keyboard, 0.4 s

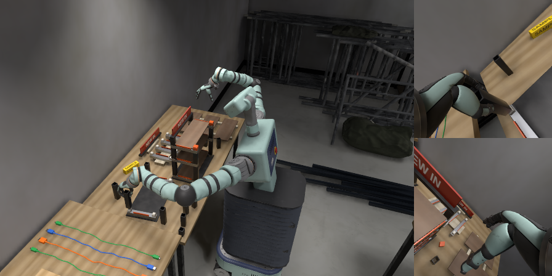R -4 947 1737, 0 100 0, -95 0 33, 81, tips 13 -10 103, 18 89 104, 3 90 105. L -402 1183 1122, 0 100 0, 97 0 -23, 20, tips 13 -23 104, 17 -56 105, 3 -56 105. Base. Camera 1336, 1 59 81, 100 -1 0

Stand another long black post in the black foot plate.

L> d1 f5 s1 x15
